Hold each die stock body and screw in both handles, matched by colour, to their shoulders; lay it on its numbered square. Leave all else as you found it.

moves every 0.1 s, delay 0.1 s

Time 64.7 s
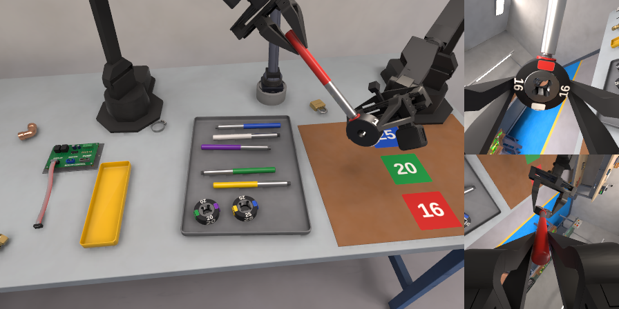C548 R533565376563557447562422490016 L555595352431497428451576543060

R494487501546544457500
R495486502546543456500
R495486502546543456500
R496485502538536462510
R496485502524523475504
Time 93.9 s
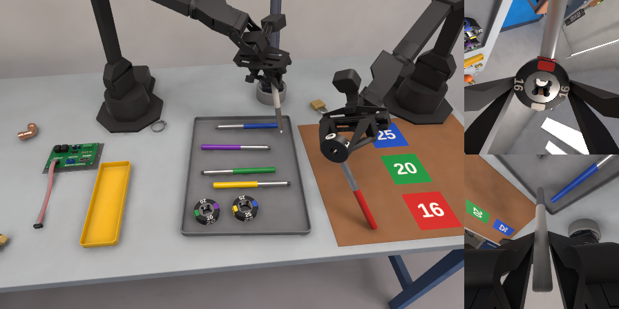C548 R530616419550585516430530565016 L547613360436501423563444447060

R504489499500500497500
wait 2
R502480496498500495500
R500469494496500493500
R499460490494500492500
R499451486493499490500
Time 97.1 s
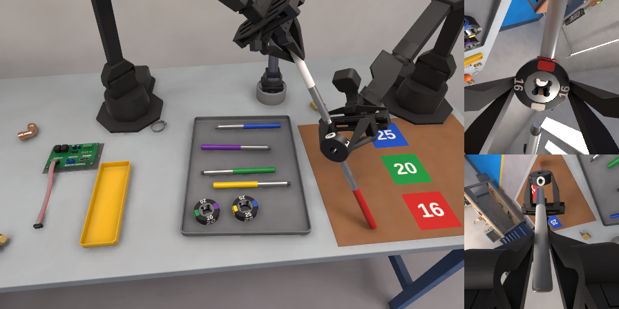C548 R534574383574567493444567548015 L547612360436500423564444447060

R502497491499502498500
L499471502494500505500
R501492497
hold
L499472501
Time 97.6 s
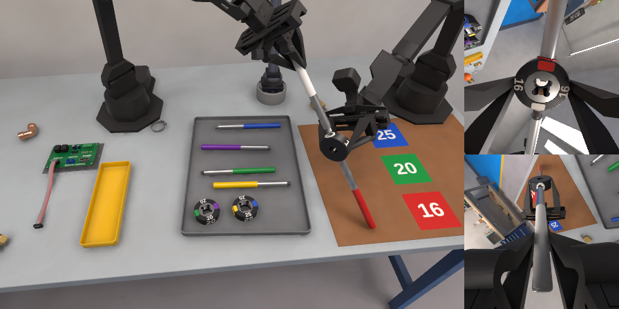C548 R535577381573567492444566550015 L547612360436500423564445447060

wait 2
R499485500 L499471501494500505500
R498483501498500496500 L499470502494500506500
L499468502493500506500
L498467503493500507500
L498467504
L498468504493501506500
hold
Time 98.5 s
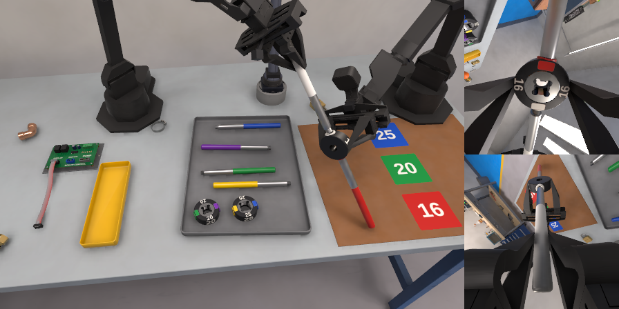C548 R535577380574567492444566550015 L547611360436497423565445448060

hold
hold
R497479503501509492500
R496476504506519487500 L500471501495500505500
R495475503515534481500
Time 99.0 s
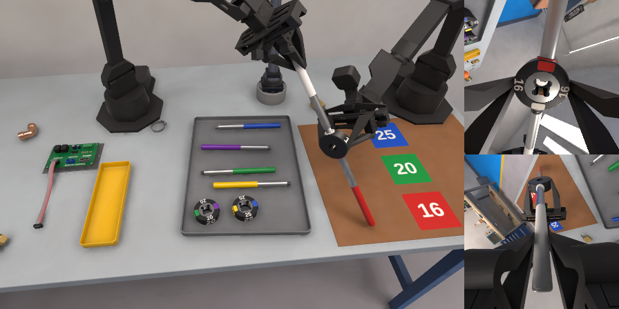C548 R535577380574567492446566551015 L547610361436497423565445448060

R494475502522545476500
R494474501527552473500 L499471502
R494476500529555472500
R496480498531554473500
R497485497532553474500
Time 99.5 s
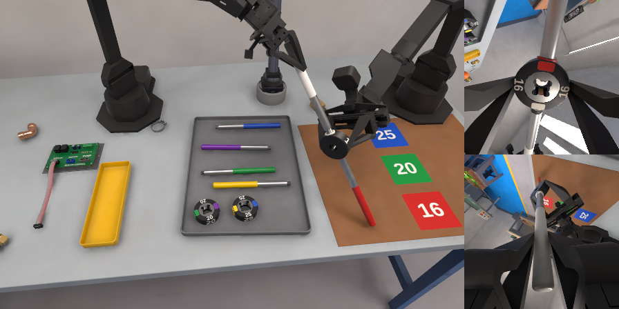C548 R536576379575556466504547588016 L547610361436497423565445448060

R497489496533552476500
R497492494534552477500
R498494494537551476500
R497494495538550475500
R495495495539549473500
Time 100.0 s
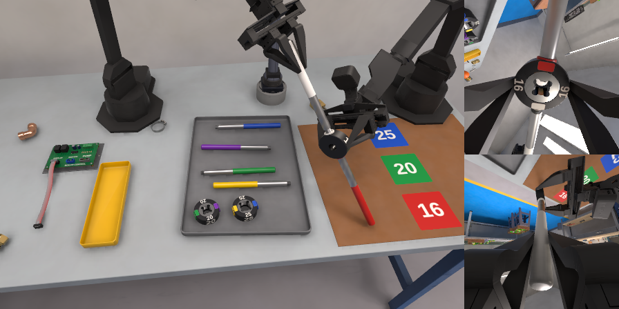C548 R535576378559560445573490567016 L546610361436497423565445448060

R494495495540549472500
R494496496541548470500
R495495497541547468500
R494491499540545465500
R493487502539545462500
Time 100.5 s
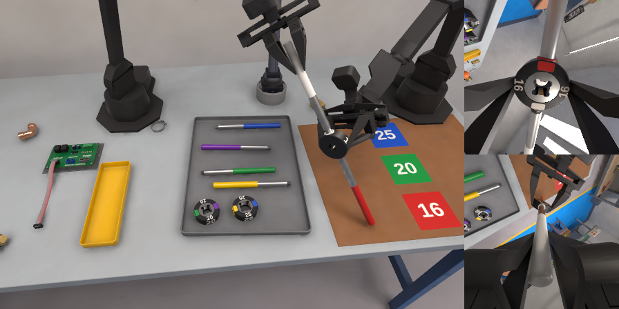C548 R534577377546572449580441490016 L546610361436497423565445448060

R494487503537547463500
R495487505536549464500
R495486506535551465500
R495486507534550467500
R495486506529543471500
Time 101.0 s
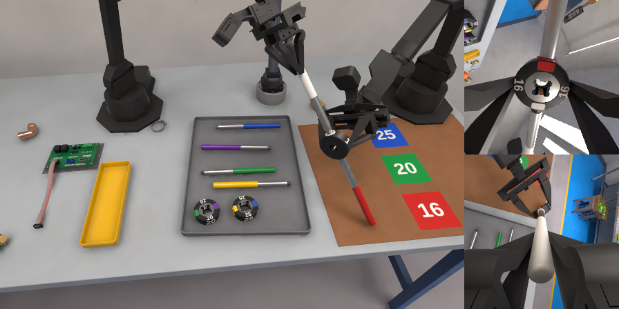C548 R533579377548576457518443420016 L547611360437497423566445448060

R495485506523534477500
R495484505514522484500
R495484504
hold
hold
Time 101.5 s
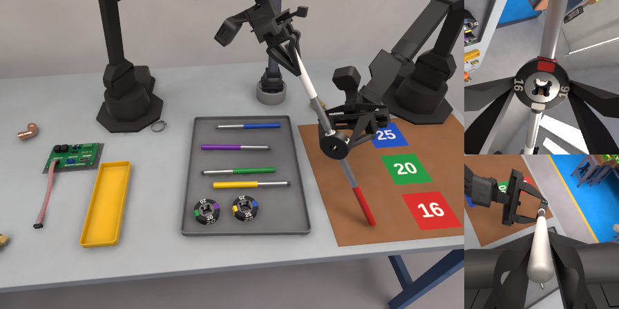C548 R533579378549577459467473410016 L547611360437497423566445448060

R495483503499500497510
R495483503499500497504
hold
hold
hold
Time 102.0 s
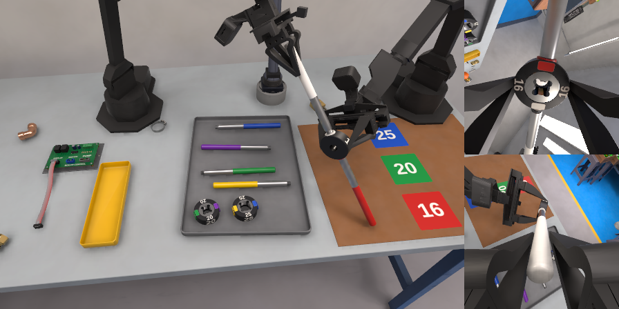C548 R533579379548578459466474410019 L547611360437497423565445448060

hold
R496482501491490502507
R497481498478473512500
R497480496466456522524
R498479496460447527500
R499479497458444529500
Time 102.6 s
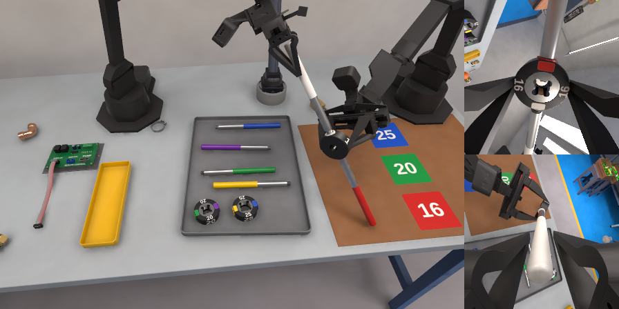C548 R533579378548577458492456410035 L547611360437497423565445448060

R500479498458444529500
R501479499458444529500
R501480502459444529500
R501480503460444529500
R501481504460444529500
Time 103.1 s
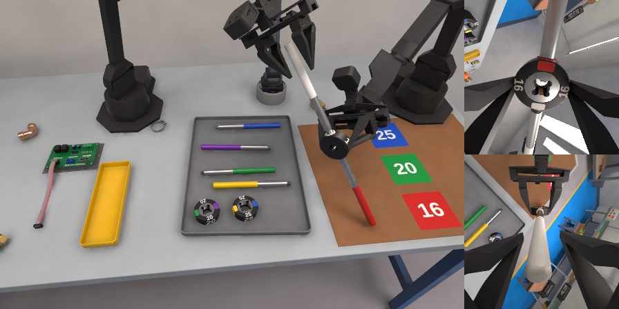C548 R534577376550574455570435472048 L547611360437497423565445448060

R501481505460444529500
R501481504459445529500
R501482505459445529500
R501482505459445528500
R500483507460444529500
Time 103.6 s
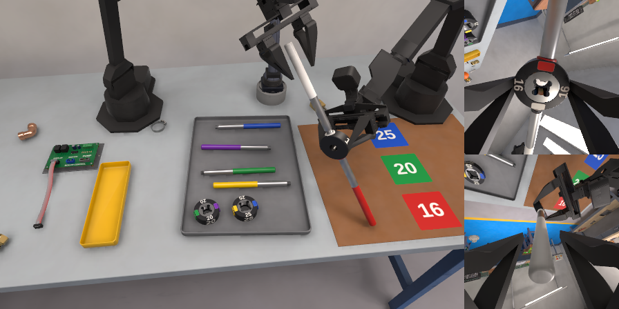C548 R535577377553573456577481561048 L547611360437497423565445448060

R499484507460444529500
R497485507460445529500
R496486506460445529500
R495486506460445529500
R494487505460445530500
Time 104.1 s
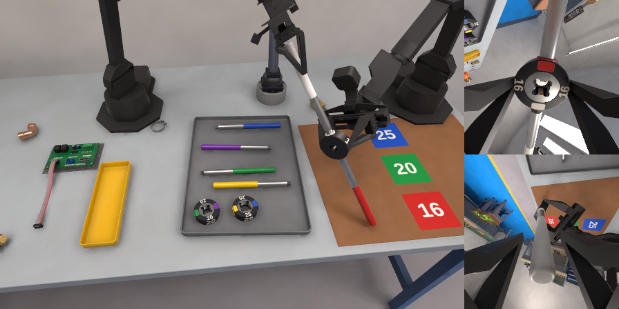C548 R536577379555573459505546589048 L547611360437497423565445448060

R494487504459445530500
R493486502459445530500
R493486501458445530500
R492486501458445530500
R493485500458445530500
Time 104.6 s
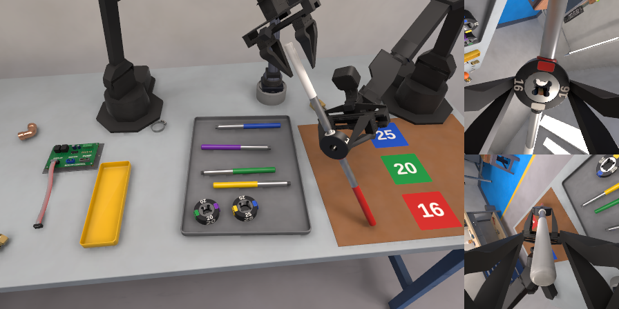C548 R536578379553575461428564525048 L547611361437497423565445448060

R493486501459444531500
R493485501459444531485
R493484500459444531500
R495483500465454524500
R496483500477470514500
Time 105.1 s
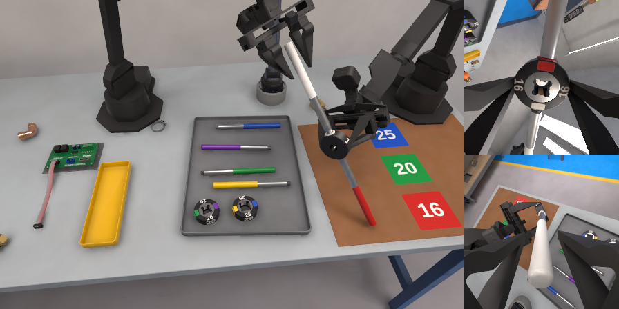C548 R534579379551576460425516435039 L547611361437497423565445448060

R496483501488486505500
hold
hold
hold
hold
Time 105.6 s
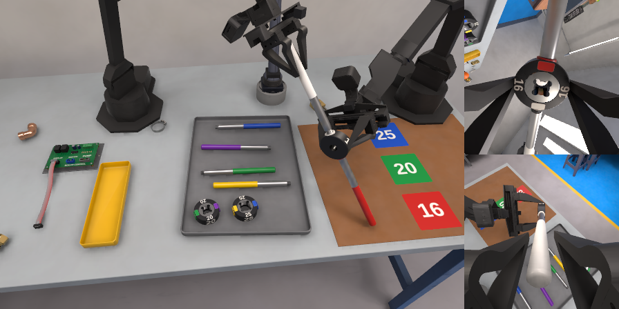C548 R534579378550576459444492417033 L547611361437497423565445448060

R497483502498500497467
hold
hold
hold
hold
hold
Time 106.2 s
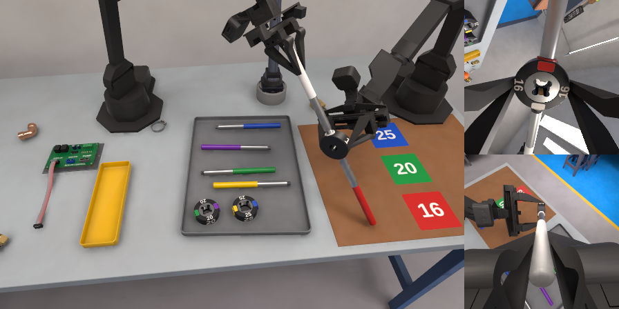C548 R534579379550576459444492417016 L547611361436497423565445448060

R498484502505509491500
R499484503517526481500
R499484504529543471500
R500483504535552465500
R500483503537556463500
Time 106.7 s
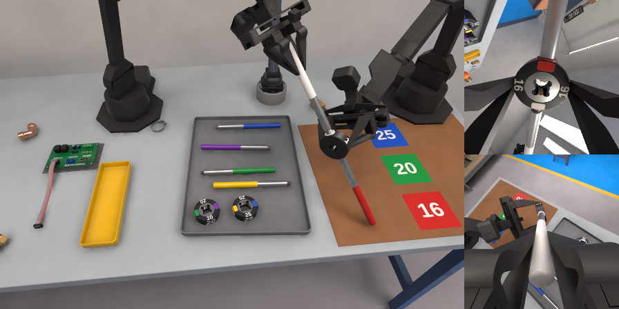C548 R534579379550576459423518439015 L547611361436497423565445448060

R500483503538556463500
R499483502538556463500
R499482501537556464500
R498482500537556464500
R498482500537556464500
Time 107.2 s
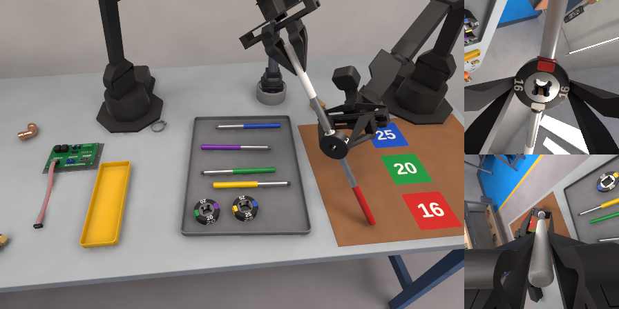C548 R535578379552575460429564529016 L547611361436497423565445448060

R498482499536556464500
R498482499536556464500
R498482499536556464500
R497482499536556464500
R497483499536556464500
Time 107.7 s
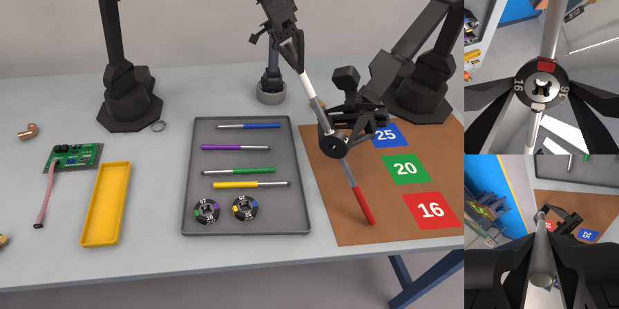C548 R535578379552575459509543590015 L547611361436497423565445448060

R496483499536556464500
R496484499536556464500
R495484499536556464500
R495484499536556464500
R495485500536556464500
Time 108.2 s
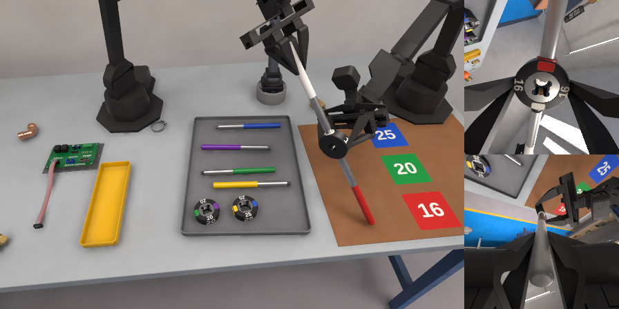C548 R535578378551574457579478557016 L546611361436497423565445448060

R495485500537557464500
R494486501536556464500
R495486502537556464500
R496486503537556464500
R496486504538556464500
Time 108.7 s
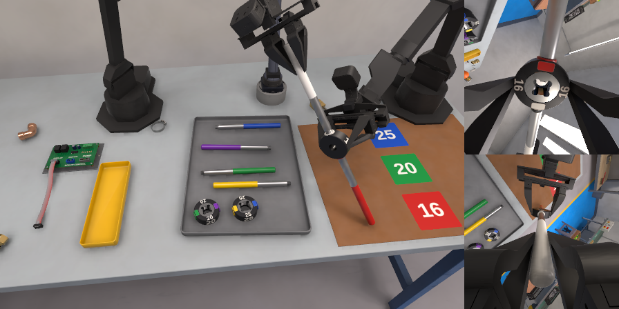C548 R534578378550575457567435465016 L547611361436497423565445448060

R496486504538556464500
R497486505538556464500
R497486505538556464500
R497486504531546470510
R497485504519529480504
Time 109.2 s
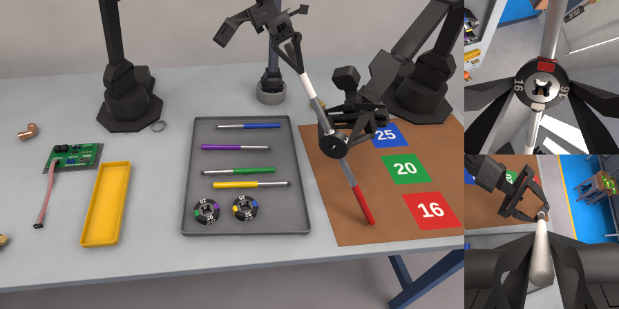C548 R534578378550576458485460410017 L546611361436497423565445448060

R497485503508514489500
hold
hold
R497485503499500497500
R497484502492490503507
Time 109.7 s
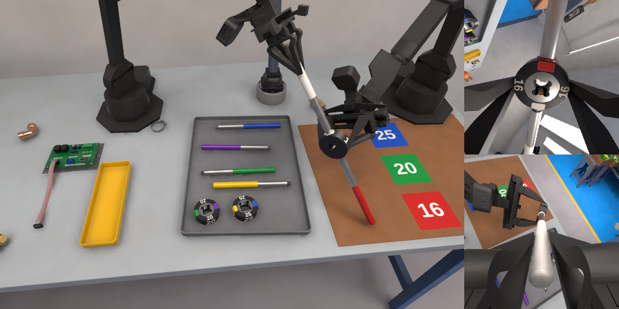C548 R534579378550576459465474410020 L547611361436497423565445448060

R496484500479473513500
R497483499468457522529
R497482499461448527500
R497482499460445529500
R497483500459444530500
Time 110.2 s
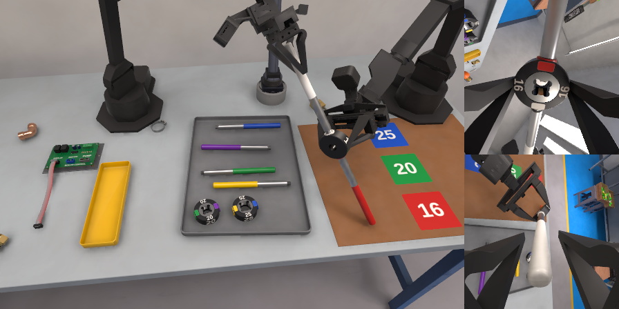C548 R534578378550575458517443419048 L547611361436497423565445448060

R498483500459444531500
R498483500459444530500
R499483501459444530500
R500483502460443529500
R500483503460443529500
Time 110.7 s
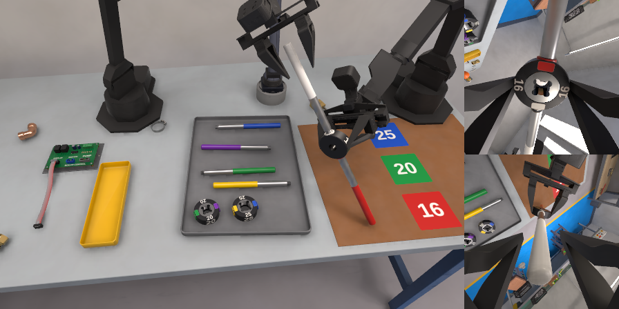C548 R534578377551574457582443498049 L547611361436497423565445448060

R500484504460444529500
R499483503460444529500
R499484503460444529500
R499484504460444529500
R498485504460445529500
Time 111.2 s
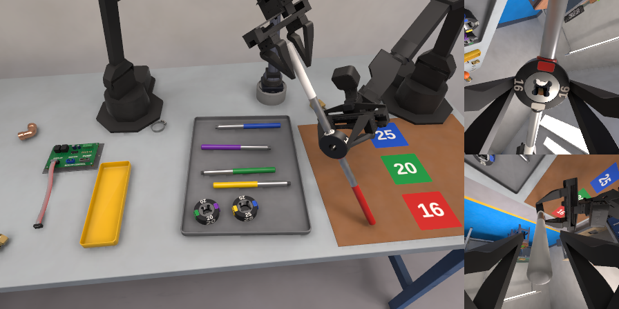C548 R535577378552574458561501579049 L547611361436497423565445448060

R497485504460445529500
R497486504460444529500
R497486504460444530500
R496486504460444530500
R495487504460444530500
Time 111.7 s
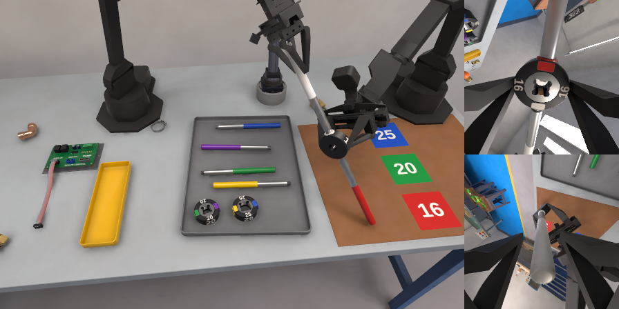C548 R535578379553575459478558578049 L547611361436497423565445448060

R496486504460444529500
R495486503460444530500
R494486502460444530500
R494486501459444531500
R494486500459444531500
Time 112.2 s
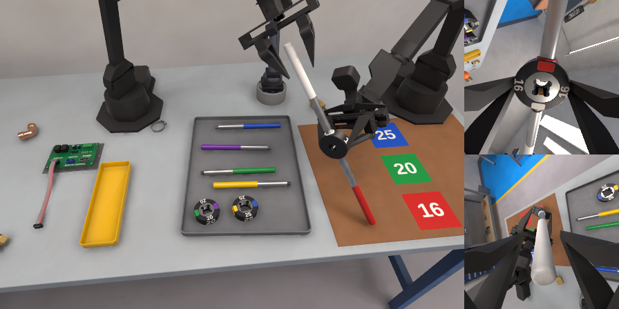C548 R535578379552576460417555497049 L547611361436497423565445448060

R494486500459443531485
R494486500460443531500
R495486501467453525500
R495485501478471515500
hold
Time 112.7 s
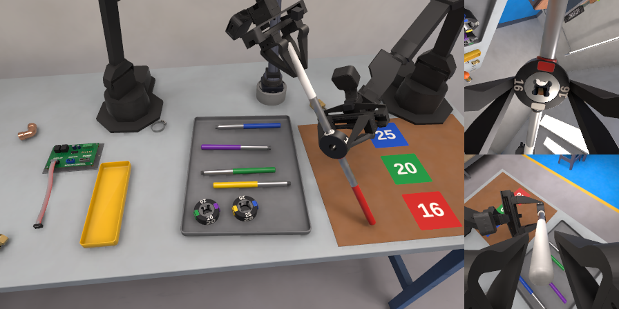C548 R534579379550577459439498421034 L547611361436497423565445448060

hold
R497485502
R497485502498499497500
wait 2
R497485502498499497467
hold
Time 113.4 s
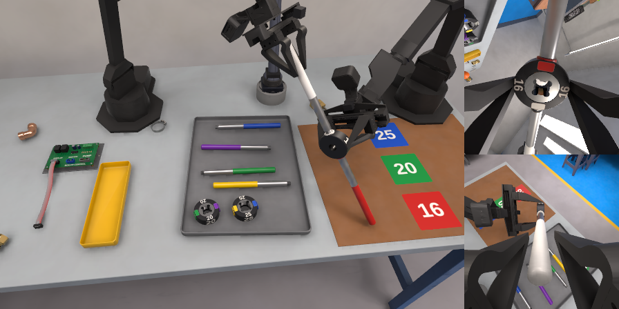C548 R534579378549576459444491418034 L547611361436497423565445448060

hold
hold
hold
hold
R497485502505510491500
R498484502517527481500
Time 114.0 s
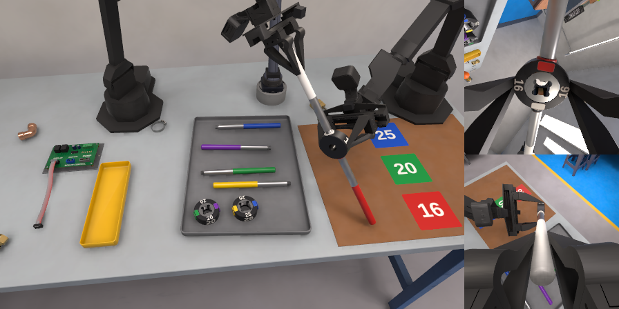C548 R534579379549576459445491417016 L547611361436497423565445448060

R498484503528544471500
R498484503534553466500
R499483502536556464500
R499483502536556464500
R498483501536557464500
